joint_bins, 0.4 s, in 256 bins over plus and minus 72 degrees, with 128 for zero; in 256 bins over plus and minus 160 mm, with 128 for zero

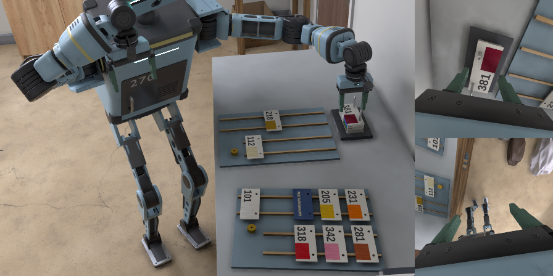R joints 141 37 -70 106 -60 115 -101, 398 -167 363, 0 0 -100, 0 -100 0, 110. L joints 105 59 -70 62 80 -94 -26, 569 540 80, 0 0 -100, -46 -89 0, 66. Torso joints 395. Base. Camera 1655 -552 1088, -73 35 -59, 49 87 -9

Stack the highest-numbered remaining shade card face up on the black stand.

128 128 128 128 128 128 128 255 135 125 126 140 130 121 152 153 128 128 128 128
